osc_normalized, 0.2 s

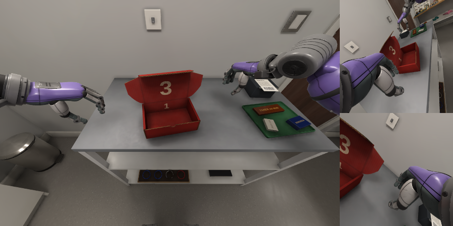R 573 -248 168, 20 6 -98, 95 25 20, 45, tips 15 17 124, 21 77 125, 4 77 125, -12 77 121. L 412 243 176, 11 -14 -98, -63 75 -17, 40, tips 15 -19 125, 21 -75 125, 4 -74 125, -12 -75 121. Base. Head 0 48. Camera 180 0 442, 67 0 -74, 0 -100 0

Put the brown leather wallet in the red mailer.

[0.000, 0.000, 0.000, 0.000, 0.000, 0.000, 0.07, 0.000, 0.000, 0.000, 0.000, 0.000, 0.000, 0.000, 0.000, 0.000, 0.000, 0.000, 0.000, -0.003, -0.001, -0.003, 0.000, 0.000, 0.000, 0.15, 0.000, 0.000, 0.000, 0.000, 0.000, 0.000, 0.000, 0.000, 0.000, 0.000, 0.000, 0.000, 0.000, -0.006, 0.002, 0.000, 0.000]
